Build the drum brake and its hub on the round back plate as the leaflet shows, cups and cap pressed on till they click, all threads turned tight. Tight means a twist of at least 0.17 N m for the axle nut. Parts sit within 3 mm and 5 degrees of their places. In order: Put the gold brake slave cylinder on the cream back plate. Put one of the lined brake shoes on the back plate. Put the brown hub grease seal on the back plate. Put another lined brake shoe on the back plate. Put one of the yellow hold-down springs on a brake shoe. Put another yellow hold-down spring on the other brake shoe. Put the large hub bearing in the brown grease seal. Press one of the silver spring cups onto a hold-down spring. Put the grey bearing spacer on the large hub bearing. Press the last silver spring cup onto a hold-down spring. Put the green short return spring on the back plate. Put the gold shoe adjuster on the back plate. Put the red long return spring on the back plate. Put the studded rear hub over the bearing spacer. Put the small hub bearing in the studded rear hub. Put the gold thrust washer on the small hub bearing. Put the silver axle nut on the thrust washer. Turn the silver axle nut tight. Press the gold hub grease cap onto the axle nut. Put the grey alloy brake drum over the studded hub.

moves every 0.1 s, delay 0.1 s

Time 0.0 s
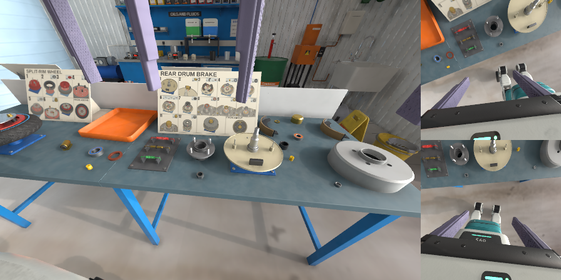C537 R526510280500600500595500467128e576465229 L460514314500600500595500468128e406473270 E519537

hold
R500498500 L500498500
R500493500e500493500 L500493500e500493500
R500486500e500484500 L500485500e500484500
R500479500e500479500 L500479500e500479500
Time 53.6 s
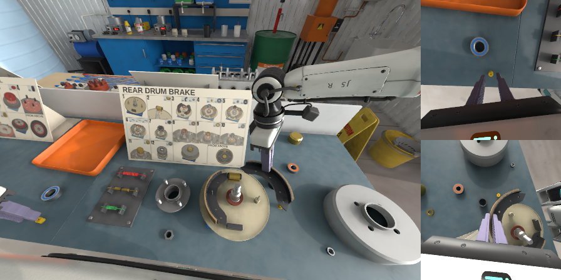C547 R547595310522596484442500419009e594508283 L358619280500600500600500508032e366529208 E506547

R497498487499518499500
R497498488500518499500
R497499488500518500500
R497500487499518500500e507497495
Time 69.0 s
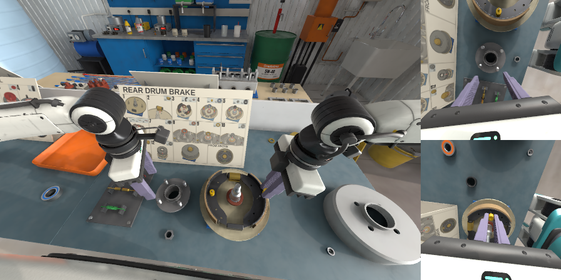C547 R540597291487599501490500401015e618513266 L453597298501600500524500403072e379533279 E506547

R500507500 L446504502499490501500
L446504502500490501500
R500501501 L445504503500490501500
L445504503500489501500
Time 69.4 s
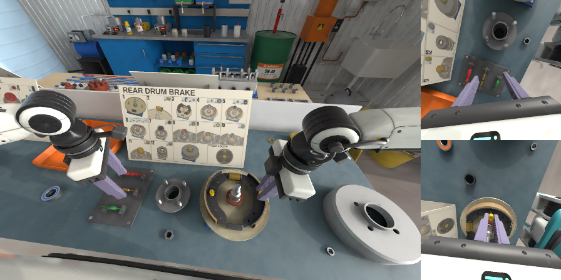C547 R538601291486599501490500401015e617514268 L429600298501600500539499408072e367533256 E506547

L446504503500489501500
L446504502500490501500
L446504502500490501500
L446504503500490501500
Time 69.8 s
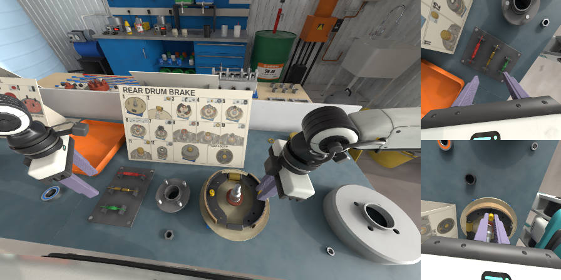C547 R538601292486599501490500401015e616514268 L405601300501600499553499415072e363531237 E506547

L445504503500490501500e499499479
L446506502501489501500e499502484
L446507502501489501500
L447509503500490501500
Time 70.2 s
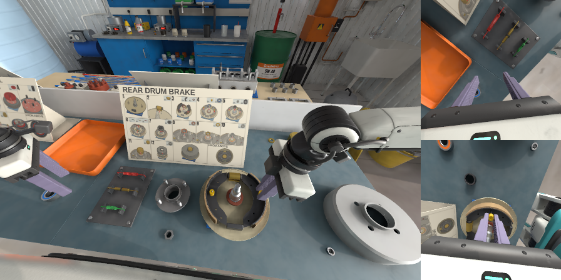C547 R538601292486599501490500401015e616514268 L381603301500600500566499425072e363530228 E506547

L448513502500490501500
L451517503500490501500
L461522502500491501500
L473524502500493501500
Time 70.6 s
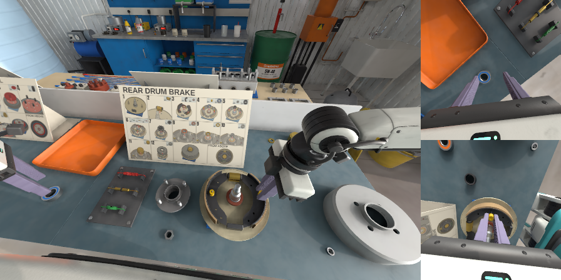C547 R538601292486599501490500401015e616514268 L358609302501600499577499436072e363530228 E506547

L487520501501496501500
L497515501
L500509500
hold
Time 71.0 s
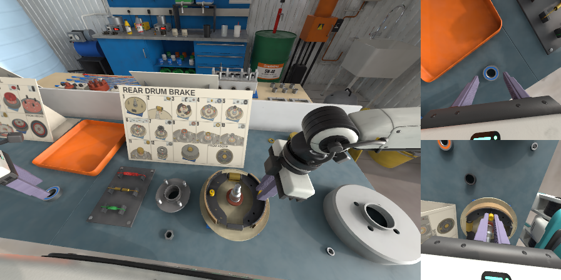C547 R538601292486599501490500401015e616514268 L351618302500600500581500441072e362530230 E506547

hold
hold
hold
R500501500
R500503500
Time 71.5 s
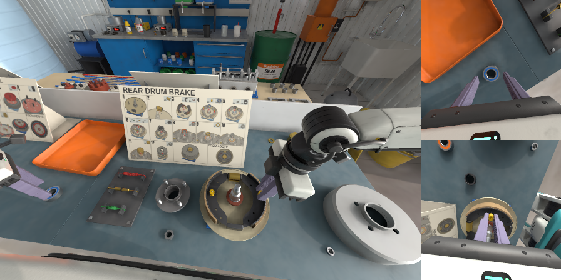C547 R538601292486599501490500401015e616514268 L351619302500600500581500441072e362530230 E506547

R500505500
R500506500
R500506500
R500506500
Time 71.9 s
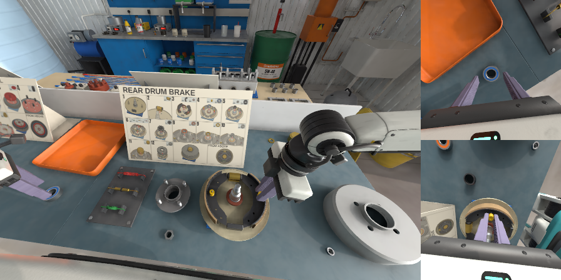C547 R538603292486599501490500401015e616515268 L351619302500600500581500441072e362530230 E506547

R500505500
R500505500
R500506500
R500506500
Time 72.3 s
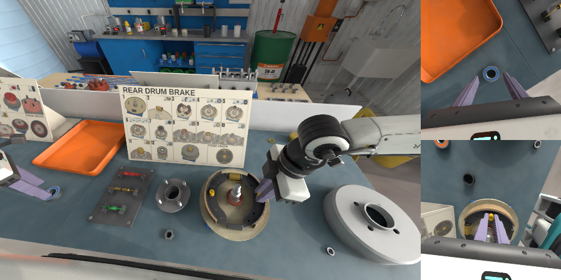C547 R538606292486599501490500401015e616517269 L351619302500600500581500441072e362530230 E506547

R500505500
R500505500
R500506500
R500506500
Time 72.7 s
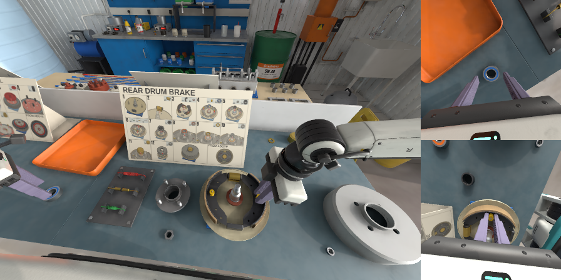C547 R538608292486599501490500401015e616518270 L351619302500600500581500441072e363530230 E506547

R500505500
R500505500
R500500500
hold
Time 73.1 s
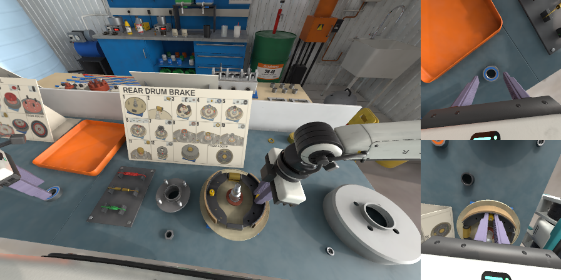C547 R538609292486599502490500401015e616519270 L351619302500600500581500441072e363530231 E506547

hold
hold
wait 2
L500501500
L501505500
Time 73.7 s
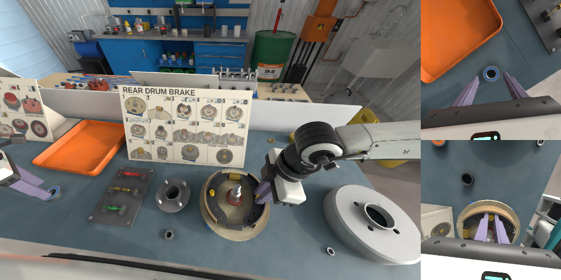C547 R538609292486599501490500401015e616519270 L351619302500600500581500441072e362530230 E506547

L501511500
L501517500
L501520500
L500517501
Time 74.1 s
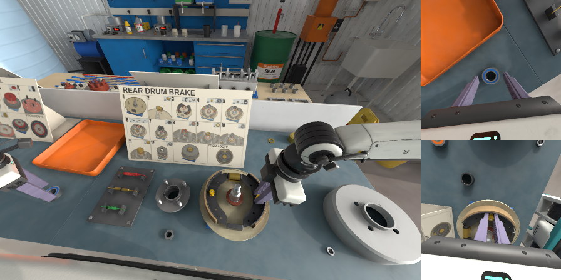C547 R538609292486599501490500401015e616519270 L351624302500600500581500441072e363531232 E506547

L500512500
L500506500
hold
hold
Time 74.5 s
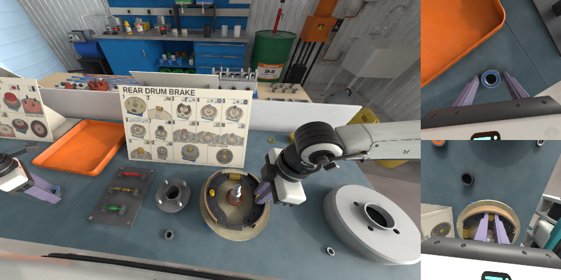C547 R538609292486599501490500401015e616519270 L351629302500600500581500441072e363531234 E506547

R500500500500500500510 L500500500500499500460
R500500500500500500507 L500500500500499500460
L500500500500500500460
hold
L500500500500500500460
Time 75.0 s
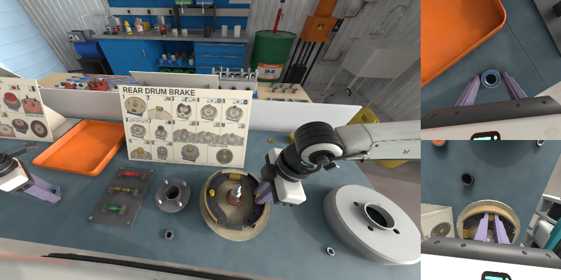C547 R538609292486599501490500401015e616519270 L351629302500600500581500442055e363531234 E506547

L500500500500500500490
L500500500500500500490
L500500500500500500490
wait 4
R500494500 L501494500
R502487500 L502486500
R510480501500499501500 L506475500
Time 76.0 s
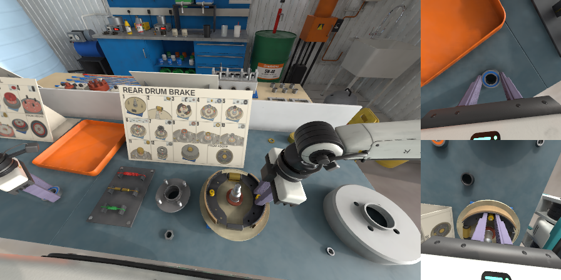C547 R538608291486599501490500401022e616518270 L351628302500600500581500442053e363531234 E506547

R521478501500498502513 L512467499
R535485500500497502500 L524464498
R546493498500497502500 L534464498
R551500492500496503500 L542468498
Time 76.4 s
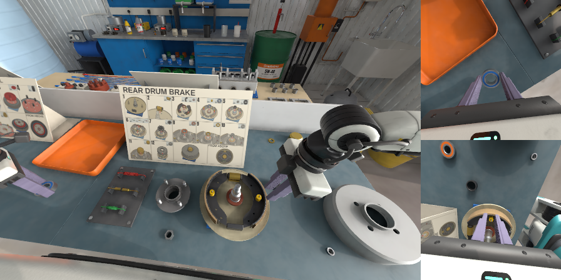C547 R547600292484599501492500400030e624517259 L357615302500600500581501442053e363530229 E506547

R550504486500496503500 L547473497
R547508479500496502500 L549478497
R544510473500496502500 L550481498e499504507
R538512467500497502500 L551483498e499506512
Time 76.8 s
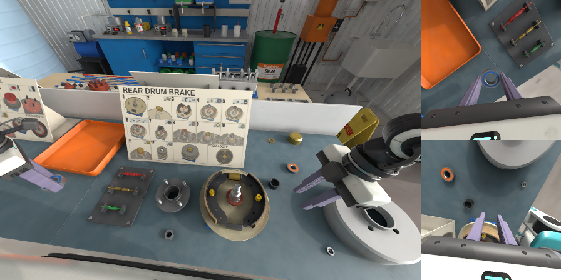C547 R569601286479598501498500400035e636526233 L377603301499600500581501442053e363529227 E506547

R533514462500497502500 L552485498
R527518459499496502500 L552487497
R522521459499496502500e489519443 L552488497
R515524466499497501500e488516458 L552489498
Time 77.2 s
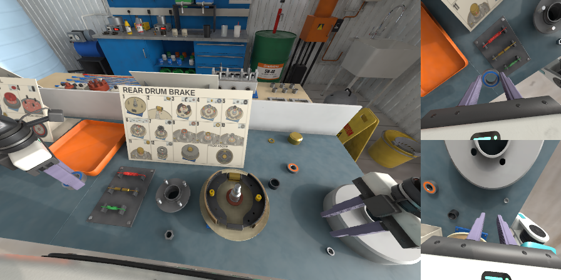C547 R584608270475597500503501400035e637535205 L399596300499600500581501442053e363530234 E506547

R509525477499498501500 L553489497
R504521488 L553490498
R502514496500499500500 L553492498
R501508500 L553492497
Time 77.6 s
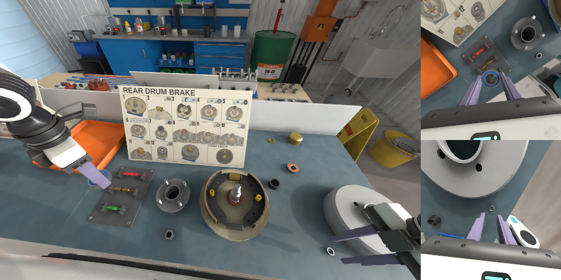C547 R588618259472596498507500400035e633540191 L422591298499600500581501442053e365532251 E506547

Re501498502 L553492497e522498549
L553492498e528495550
L552492497500500499500
L553492497
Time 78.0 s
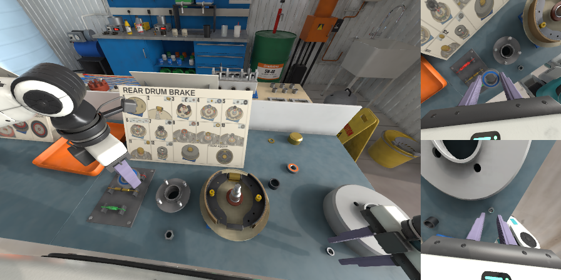C547 R589620259473596498508500400035e633539192 L446588297499600500581501442053e376531274 E506547

L553492497
L553492497
L553491498
L553491498e552490529
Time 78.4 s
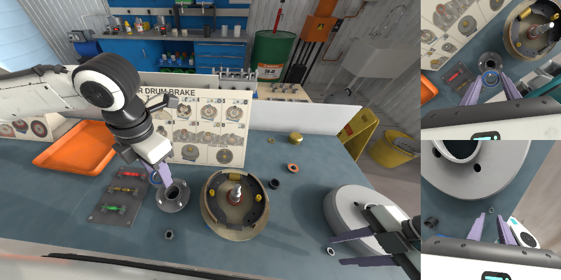C547 R589620259473596498507500400035e633539192 L469584296499600500581501442053e395529294 E506547

L553492497e550488523
L553494497
L553495497
L553497497
